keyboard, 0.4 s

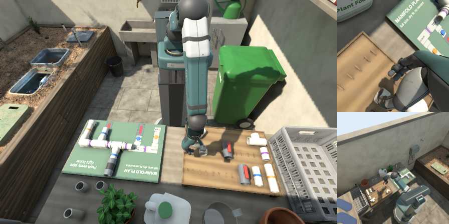R 126 708 306, 60 80 -7, -79 60 10, 46, tips 15 16 124, 24 78 125, 6 77 125. Base. Camera 1732, -2 79 61, 100 2 0

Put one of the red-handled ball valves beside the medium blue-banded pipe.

> d102 r5 s40
